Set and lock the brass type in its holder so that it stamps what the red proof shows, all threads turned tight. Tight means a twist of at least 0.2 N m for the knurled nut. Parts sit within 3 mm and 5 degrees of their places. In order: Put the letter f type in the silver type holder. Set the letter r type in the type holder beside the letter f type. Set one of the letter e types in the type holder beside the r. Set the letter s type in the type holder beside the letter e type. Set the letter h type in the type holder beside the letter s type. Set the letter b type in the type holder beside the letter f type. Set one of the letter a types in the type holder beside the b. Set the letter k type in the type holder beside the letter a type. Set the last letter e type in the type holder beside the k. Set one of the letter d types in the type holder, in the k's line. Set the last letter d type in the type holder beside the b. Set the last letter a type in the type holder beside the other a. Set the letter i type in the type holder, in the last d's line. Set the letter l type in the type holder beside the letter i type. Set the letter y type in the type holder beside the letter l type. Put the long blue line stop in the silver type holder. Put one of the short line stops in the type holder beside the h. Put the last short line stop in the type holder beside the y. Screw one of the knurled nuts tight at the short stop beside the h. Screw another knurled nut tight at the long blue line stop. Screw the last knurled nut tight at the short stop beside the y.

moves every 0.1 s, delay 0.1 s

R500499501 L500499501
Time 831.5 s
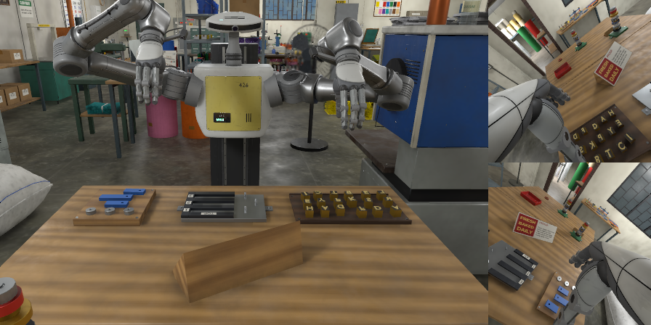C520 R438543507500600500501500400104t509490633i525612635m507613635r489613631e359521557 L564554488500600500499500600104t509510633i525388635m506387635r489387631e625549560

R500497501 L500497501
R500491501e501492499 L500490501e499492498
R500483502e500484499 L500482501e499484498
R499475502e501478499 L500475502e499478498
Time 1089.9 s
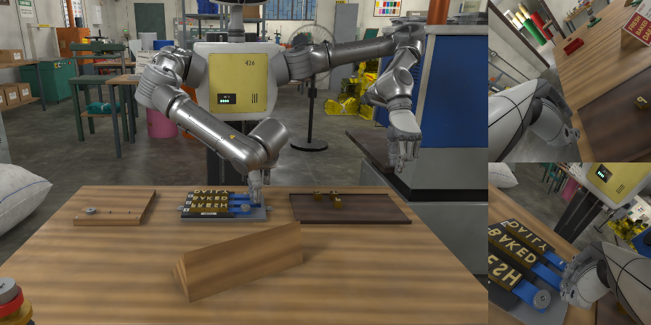C520 R507609482499600502517498598017t516534634i526566635m507568634r489547560e433535494 L604586487499600500493500600014t515471634i516427636m507453580r489457571e641509589

R497499502499560499500t502517495
R497499502499560498500t502517495
R498499502499560498500t502517495
R498499502499560499500t502517495
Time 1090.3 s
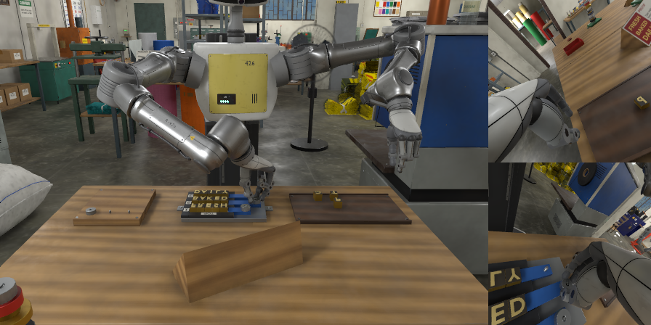C520 R507609482500600501587499549017t516534634i526567635m507569634r489547560e410530496 L604586487499600500493500600014t515471634i516427636m507453580r489457571e641509589

R498498502499544498500t501516495
R498498502499520497500t501516495
Rt501515495
Rt501516495
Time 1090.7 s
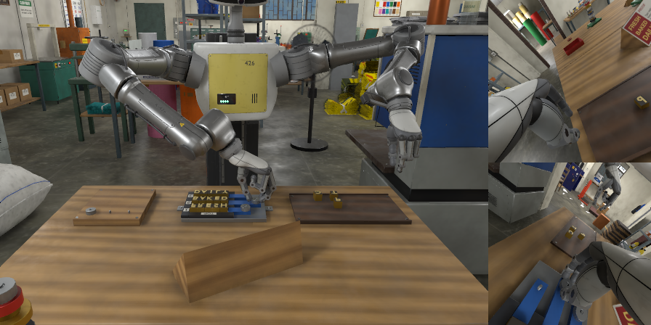C520 R507609482502600501600498500017t516535634i526567636m507569635r489547560e407520498 L604586487499600500493500600014t515471634i516427636m507453580r489457571e641509589

Rt501515496
R499499502499500500500t501507498i499495498m500497499
Rt500499500i500499500m500499500
R499498501500486500500i500501500m500501500
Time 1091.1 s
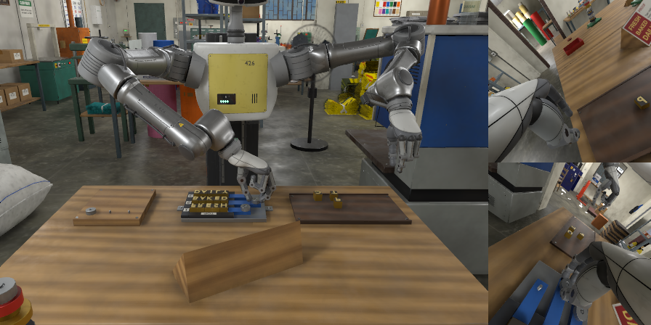C520 R507609482502600500600498500018t516534634i527568636m507569635r489547560e407520498 L604586487500600500493500600014t515471634i516427636m507453580r489457571e641509589

R499497501500463501500
R498497500500449500500t500500499i500501500m500501500
R499498500500444499500t500499500i500501500m500501500
R500499500500444500500t499496500i500504500m500504500
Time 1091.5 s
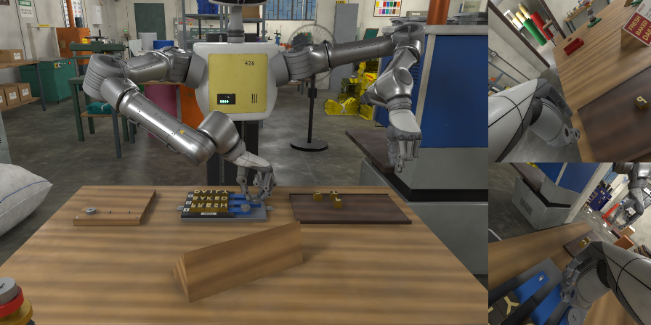C520 R507608482502600501579498561021t516533633i527570636m507571635r489547560e413534496 L603586487500600500493500600014t515471634i516427636m507453580r489457571e641509589

R501499500500444501500
R501499500500444501500i500503500r500499502
R501499501500443501500t500498500i499502500m500499500r500498505
R500499501499443501500r500499506
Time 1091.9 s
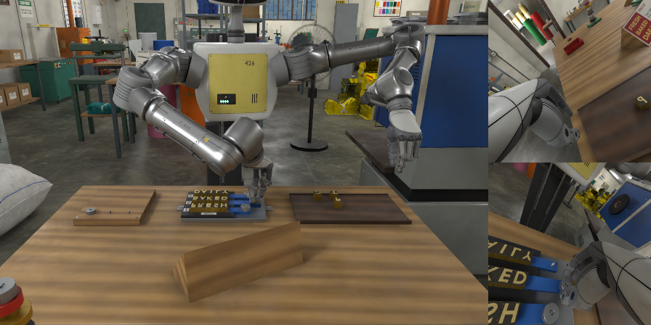C520 R507608482502600503509497600029t515529634i526574636m507575635r489546563e437537494 L604586487500600500493500600014t515471634i516427636m507453580r489457571e641509589

R500499501498444501500r500499506e557487504
R500499501498444502500r500499505
R500498500498444502500t500499501i500499500r500498504
R500499500498443501500
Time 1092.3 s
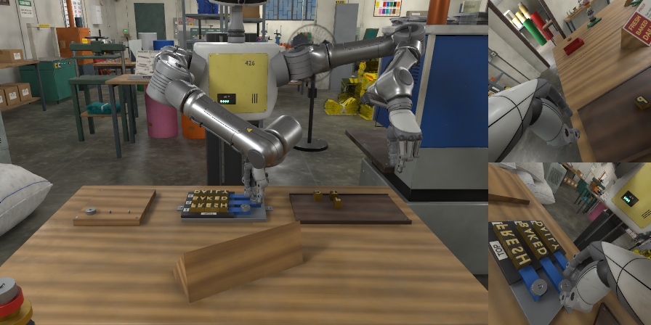C520 R508608482500600503441498581029t515528634i526574636m507573635r489544569e456530496 L604586487500600500493500600014t515471634i516427636m507453580r489457571e641508589

R499499501498443501500
R499499501498444501500r500500501
R499498501499444501500
R499498500499443501500
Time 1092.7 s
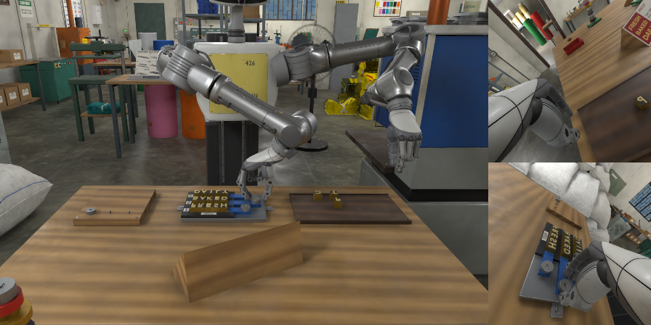C520 R508608483498600501401498512030t515528635i526573636m507573635r489543571e462520498 L604586487499600500493500600014t515471634i516427636m507453580r489457571e641508589

R499499501499443500500
R499499502499444500500e491470502
R498498501499445500500
R499498501500445500500
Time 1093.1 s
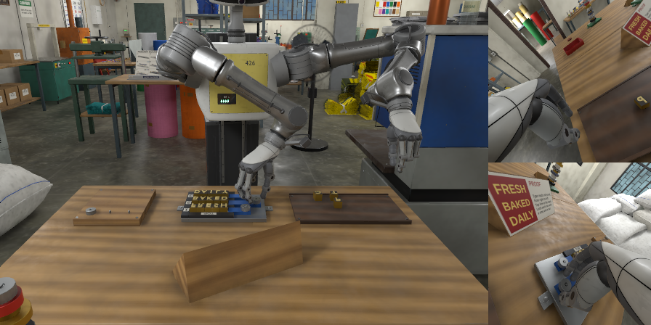C520 R508608482498600498432498427030t515528635i526573636m507573635r489543571e458507499 L604586487499600500493500600014t515471634i516427636m507453580r489457571e641508589

R499499502500445500500
R498499502500445499500
R498498501500444499500e462481501
R497499501500444499500
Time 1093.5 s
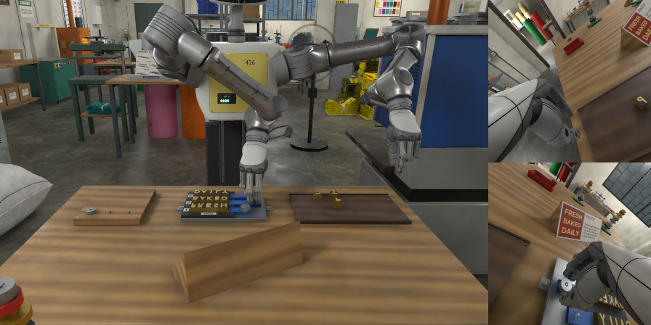C520 R508608483500600498497498400030t515528635i526573636m507573635r489543571e444498499 L604586487499600500493500600014t515471634i516427636m507453580r489457571e641508589

R497499501500445499500
R497498501500459499500
R498498500500481499500
hold
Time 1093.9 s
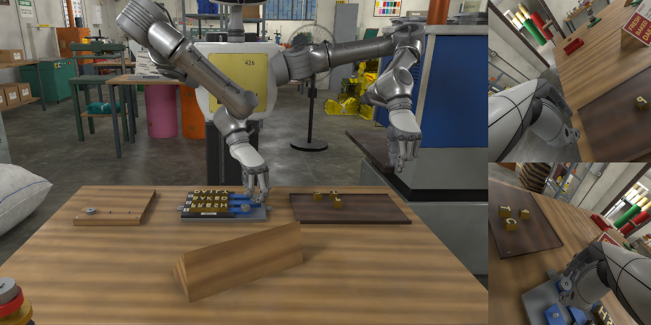C520 R507608483501600498562498421030t515528635i526573636m507573635r489543571e433494500 L603586487500600500493500600014t515471634i516427636m507453580r489457571e641508589

hold
Rt500501500i500498500
R498501500t501505500i500495500m500497501
R499503500t501506500i500494500m500496501
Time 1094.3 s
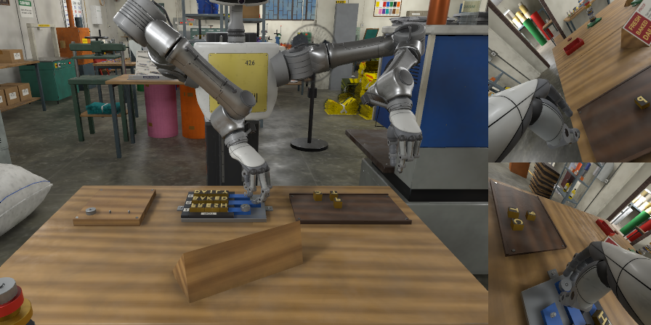C520 R507608483501600498561498421028t515528635i526572636m507573635r489543571e432494499 L604586487499600500493500600014t515471634i516427636m507453580r489457571e641508589

Rt501505500i500493500m500495500
Rt501505500i500499500m500494500
Rt500501499i499497499m500499499
R498500502500501500500t501508498i499494498m500497498r500500499
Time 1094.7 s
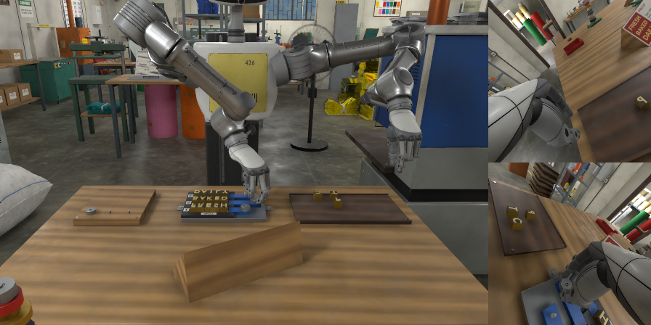C520 R507609483501600498561498421020t516533635i526568636m507569636r489543571e432495499 L604586487499600500493500600014t515471634i516427636m507453580r489457571e641508589

R499500502500511500500t501515495i499490497m500493496r500500497e509502499
R499500501500524500500t501515496
R500499501500538500500t501515495i498489497m499492497r500500497
R500499501500549500500t501517495m499491497r500500497e536514497
